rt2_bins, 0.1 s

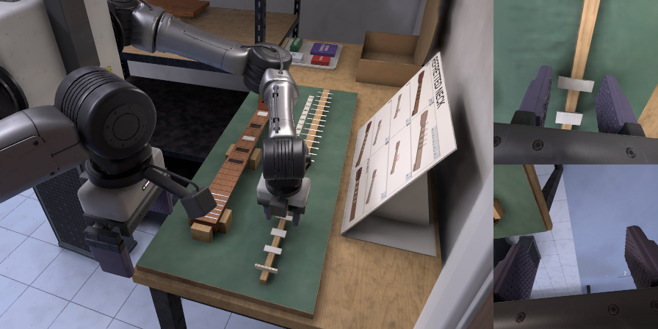R 380 -300 274, 0 0 -100, 0 -100 0, 94. L 510 -1 53, 1 21 -98, 100 -3 0, 47. Base. Camera 606 -572 638, -23 75 -62, 96 29 -1

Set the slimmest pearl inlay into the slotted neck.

0 128 128 128 128 128 128 0 128 128 127 128 128 128 127 128 128 128
